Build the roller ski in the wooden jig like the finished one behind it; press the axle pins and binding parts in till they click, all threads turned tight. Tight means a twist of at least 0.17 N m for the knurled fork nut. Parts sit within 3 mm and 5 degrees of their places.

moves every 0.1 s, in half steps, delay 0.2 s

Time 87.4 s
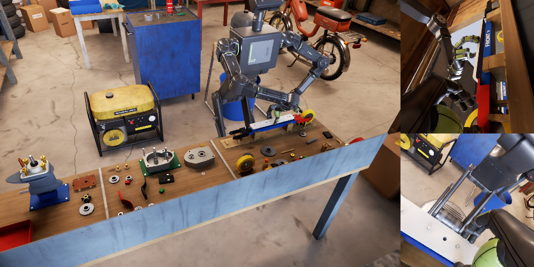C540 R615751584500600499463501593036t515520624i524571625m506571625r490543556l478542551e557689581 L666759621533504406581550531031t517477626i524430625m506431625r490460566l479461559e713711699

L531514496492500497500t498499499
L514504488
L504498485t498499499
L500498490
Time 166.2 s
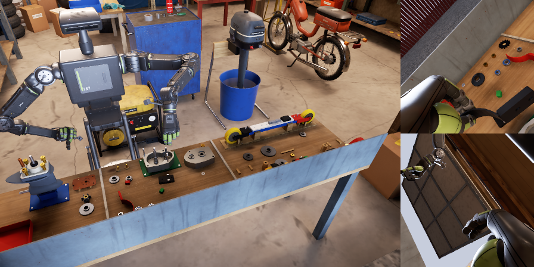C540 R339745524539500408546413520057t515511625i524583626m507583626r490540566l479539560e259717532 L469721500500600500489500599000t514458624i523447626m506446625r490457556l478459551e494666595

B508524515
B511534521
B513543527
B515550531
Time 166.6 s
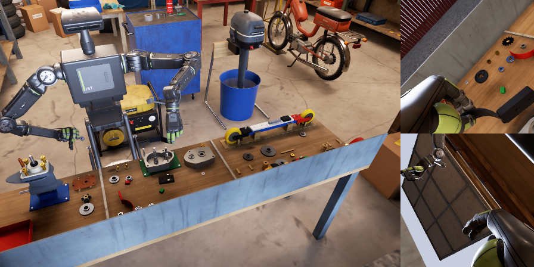C540 R347745524542499409545413521057t515511625i524583626m507583626r490540566l479539560e272718528 L478720503500600500486500599000t514458624i523447626m506446625r490457556l478459551e503666602

R502498501 B516556534
B517560537
B518562539
B518563539
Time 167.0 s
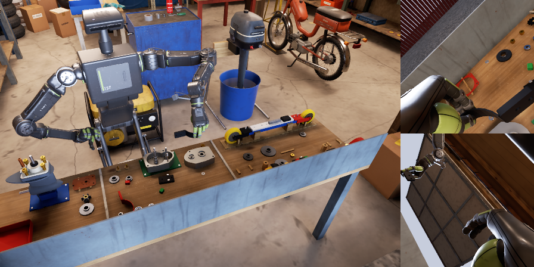C540 R379745525551500414543413525057t515511625i524583626m507583626r490540566l479539560e304717522 L511721518500600500476500597000t514458624i523447626m506446625r490457556l478459551e527666619

B518563539
B517559537
B516554534
B514548530
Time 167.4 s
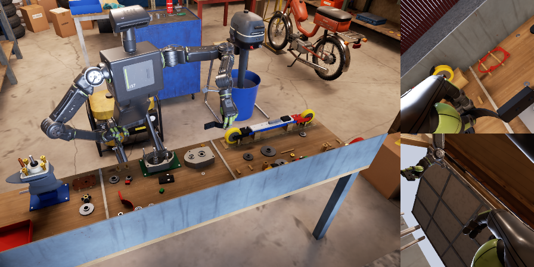C540 R415745531560500420540413530057t515511625i524583626m507583626r490540566l479539560e340717519 L548721539500600500465500594000t514458624i523447626m506446625r490457556l478459551e551666641

B512541525
B510531520
B507521514
B504511507
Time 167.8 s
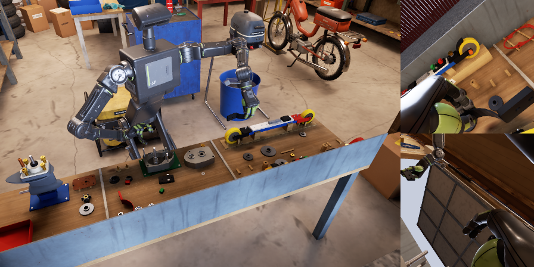C540 R442745538567500426537413534057t515511625i524583626m507583626r490540566l479539560e365717520 L573721558499600500457500590000t514458624i523447626m506446625r490457556l478459551e566666657

hold
hold
hold
hold
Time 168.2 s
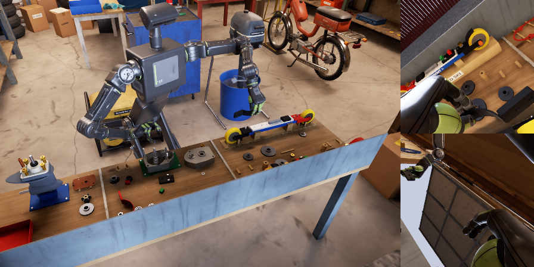C540 R447745540568500427536413534057t515511625i524583626m507583626r490540566l479539560e369717520 L578721562500600500456500590000t514458624i523447626m506446625r490457556l478459551e568666660

hold
hold
hold
hold
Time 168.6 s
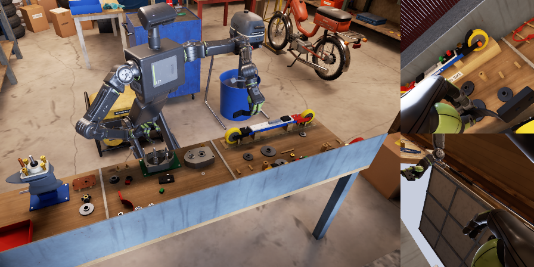C540 R447745540568500427536413534057t515511625i524583626m507583626r490540566l479539560e369717520 L578721561500600500456500590000t514458624i523447626m506446625r490457556l478459551e568666660

hold
R465498493497504510500
R429496483494508524500
R407490479491512531500
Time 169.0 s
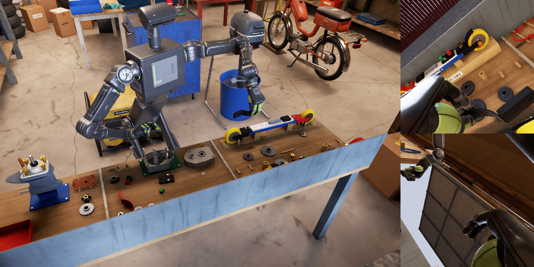C540 R446745540568500427537414534057t515511625i524583626m507583626r490540566l479539560e367716520 L578721561500600500456500590000t514458624i523447626m506446625r490457556l478459551e568666660

R404484477490514533500
R407476474486514537500
R409468470482516539500
R412460463479518544500 Li498510496m500507497
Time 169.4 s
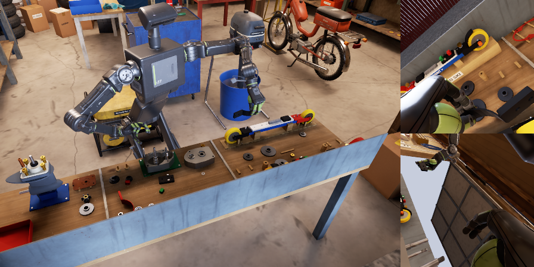C540 R426743534560510421559427535057t515511625i524583626m507583626r490540566l479539560e354697519 L578721561500600500456500590000t514458624i523447626m506446625r490457556l478459551e568666660

R416456455475518549500
R428454452469520550500
R440454446465520549500
R454456442465522546500
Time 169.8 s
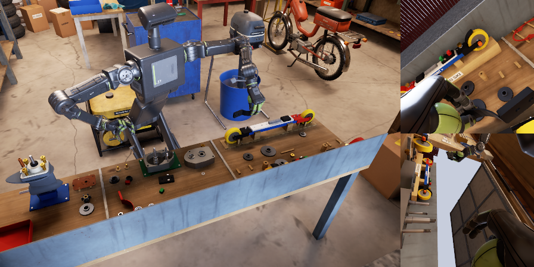C540 R407735525544514411584459535057t515511625i524583626m507583626r490540566l479539560e346671522 L578721561500600500456500590000t514458624i524447626m506446625r490457556l478459551e568666660

R464460439463522545500e492416529
R472466435460524545500
R475470428460526545500
R480474424463528542500
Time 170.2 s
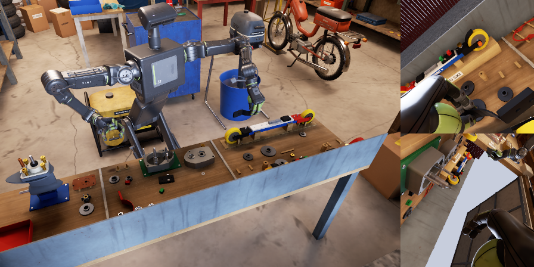C540 R397726512526501403597499526057t515511625i524583626m507583626r490540566l479539560e345653527 L578721561500600500456500590000t515458624i524447626m506446625r490457556l478459551e568666660

R487480422464530540500
R492488415465534539500
R496494406468538538500
R506500401473540538500
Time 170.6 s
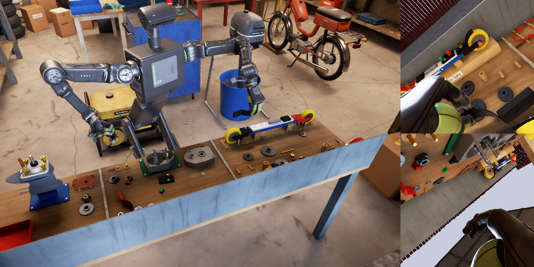C540 R393720495508478403594534500057t515511625i524583626m507583626r490540566l479539560e344650530 L578721562500600500456500590000t515458624i524447626m506446625r490457556l478459551e568666660

R515506395480542535500
R527512397490542530500
R539514404499538527500
R551516411509534522500
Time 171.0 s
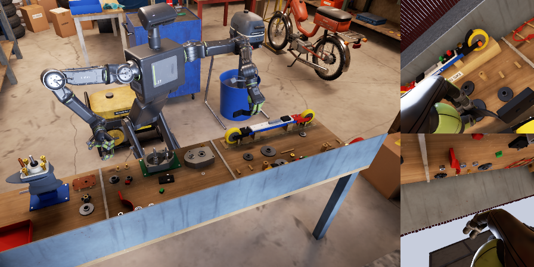C540 R393719473487460409576555465057t515511625i524583626m507583626r490540566l479539560e344662526 L577721561500600500456500590000t515458624i524447626m506446625r490457556l478459551e568666660

R564516418515530519500 Lt504483493
R576514425522524517500
R585512432529518515500
R591510444533510513500
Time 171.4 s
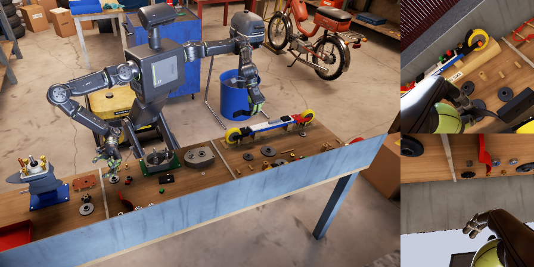C540 R404723454472462412555569453057t515511625i524583626m507583626r490540566l479539560e351677516 L578721561500600500456500590000t515458624i524447626m506446625r490457556l478459551e568666660

R595506455536504512500e565540454
R597504469539500512500e573530455
R603502478541496512500e577522456
R604504489546490513500
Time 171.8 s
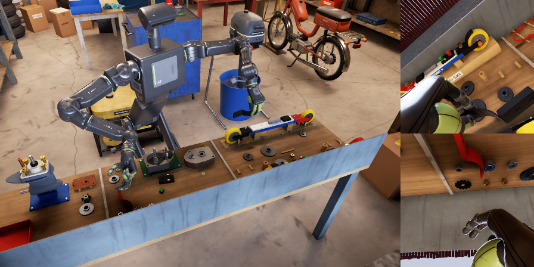C540 R424726441468481407544584468057t515511625i524583626m507583626r490540566l479539560e365686506 L578721561500600500456500590000t515458624i524447626m506446625r490457556l478459551e568666660

R606504501549484515500
R602506515552480515500
R596506526553478516500
R586510539555474514500
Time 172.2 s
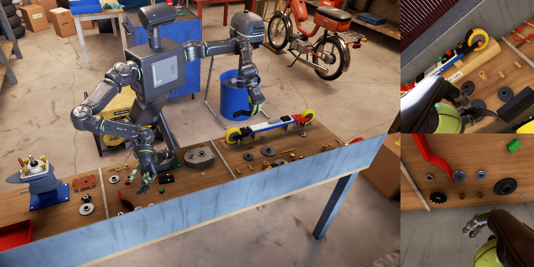C540 R447728439476511403535593502057t515511625i524583626m507583626r490540566l479539560e383689499 L578721561500600500456500590000t515458624i524447626m506446625r490457556l478459551e568666660

R575512547555472514500
R561516555556470516500
R549520558557470514500
R534524561559472512500
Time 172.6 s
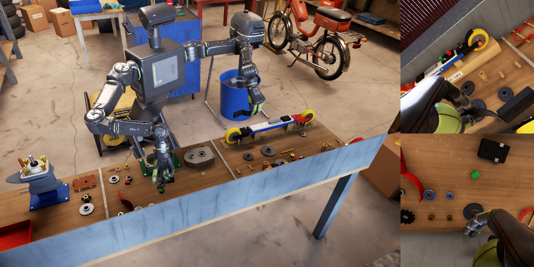C540 R465732448491547412520587545057t515511625i524583626m507583626r490540566l479539560e398688495 L578721561500600500456500590000t515458624i524447626m506446625r490457556l478459551e568666660

R520526563557472511500
R507528563557474511500
R494530564557476511500
R481532564558480510500
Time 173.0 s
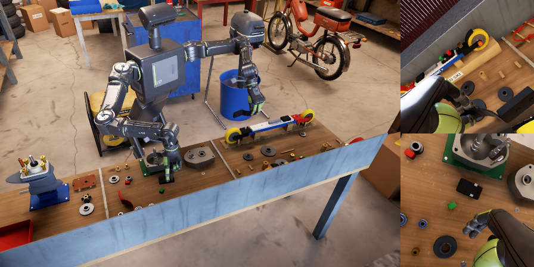C540 R473739462501579439499561579057t515511625i524583626m507583626r490540566l479539560e407690495 L578721561500600500456500590000t515458624i524447626m506446625r490457556l478459551e568666660

R468534561561482509500
R457536555561486506500e508522506
R455540549555490504500e505514504
R468546528532494504500e506512505
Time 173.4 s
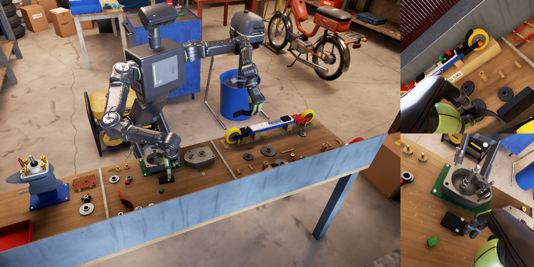C540 R468748477501598480482520596057t515511625i524583626m507583626r490540566l479539560e410694496 L578721562500600500456500590000t515458624i524447626m506446625r490457556l478459551e568666660

R487550510
R498532503500500500500
R500510500
hold
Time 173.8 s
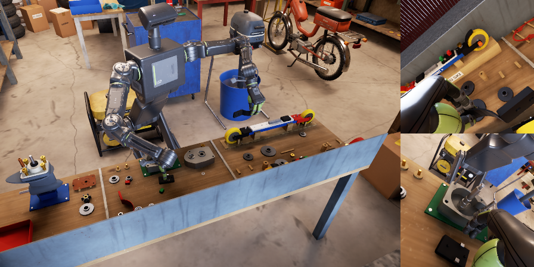C540 R463758483500600500478500598057t515511625i524583626m507583626r490540566l479539560e411697497 L578721561500600500456500590000t515458624i524447626m506446625r490457556l478459551e568666660

hold
hold
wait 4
R499514514
R500534526
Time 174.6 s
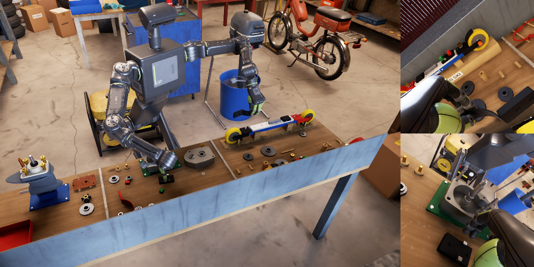C540 R463758482500600499478501598057t515511625i524583626m507583626r490540566l479539560e411697497 L578721561500600500456500590000t515458624i524447626m506446625r490457556l478459551e568666660

R500546526
R503548520
R501542511
R498530506
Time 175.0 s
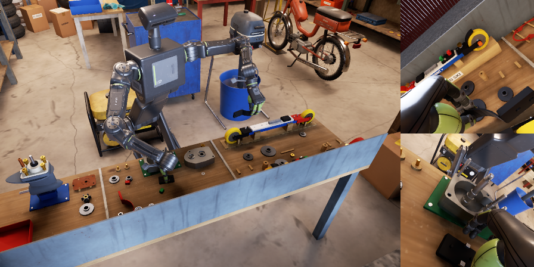C540 R464767487500600499478501598057t515511625i524583626m507583626r490540566l479539560e411702499 L578721561500600500456500590000t515458624i524447626m506446625r490457556l478459551e568666660

R498514503
hold
hold
Rt500505500i500496500m500495500
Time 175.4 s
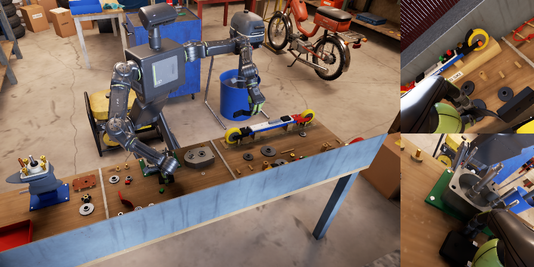C540 R464772488500600499478501598057t515511625i524583626m507583626r490540566l479539560e411704500 L578721561500600500456500590000t515458624i524447626m506446625r490457556l478459551e568666660

hold
R500498500i500496500m500495500
Rt500504500i500494500m500494500
Rt500504500m500494500
Rt500504500i500494500m500494500
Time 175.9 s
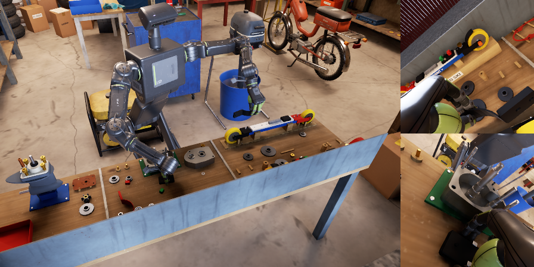C540 R464772488500600499478501598048t515515625i523579626m507578626r490540566l479539560e412704500 L578721561500600500456500590000t515458624i524447626m506446625r490457556l478459551e568666660

Rt500504500i500493500m500494500
Rt500499500i500493500m500500499
Rt500505499i500497499m500497499l500500499
R497500500t501514497i499495498m499495498r500501498l500501498
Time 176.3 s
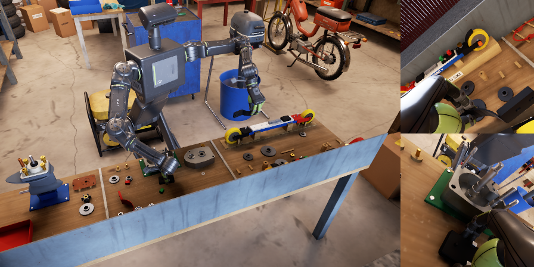C540 R464772488500600499478501598040t515517625i524572626m507572626r490540566l479539560e412704500 L578721561500600500456500590000t515458624i524447626m506446625r490457556l478459551e568666660

Rt502523495i499492497m499491497r500500497l501500497
Rt502522495i499491498m499490497r500500497l501501497
Ri499489498r500500497
Rm500490497r500500497l501500498
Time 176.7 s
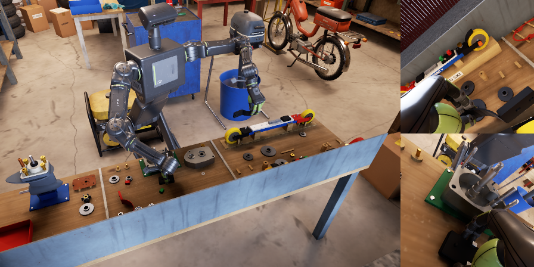C540 R464772487500600499478501598037t515519624i523572625m506571625r490540564l479539558e412704500 L578721561500600500456500590000t515458624i524447626m506446625r490457556l478459551e568666660

Rr500500497l500500498
Rr500500497l500500498
hold
Rt501521496r500501497l500501498
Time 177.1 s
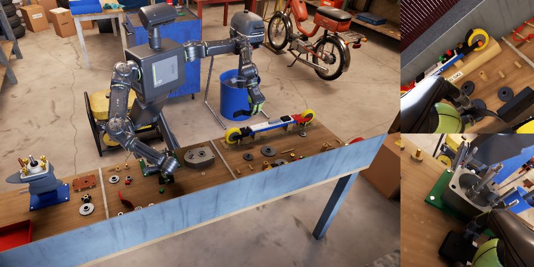C540 R464772488500600499478501598037t516519624i524571625m506571625r490540560l479540555e412704500 L578721562500600500456500590000t515458624i524447626m506446625r490457556l478459551e568666660

hold
R499496502 L495498504500498500500
R499478502r499501498l500501498 L475498513500490500500
R497454500 L450498525500482500500
R499428502500506500500 L433496534500478500500
